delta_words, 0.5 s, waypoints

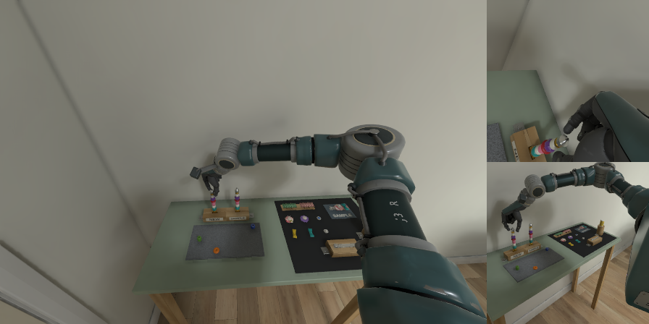R -120 419 469, 1 100 0, -68 1 73, 14, tips 15 26 125, 15 68 125, 7 43 74, -10 40 66, -22 39 60. Base. Camera 573, 0 53 85, 100 0 0

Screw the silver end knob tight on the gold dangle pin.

R away 2 ccw 29 close 1t500500500i500500500m500500499r500500500l500500500 B500500500
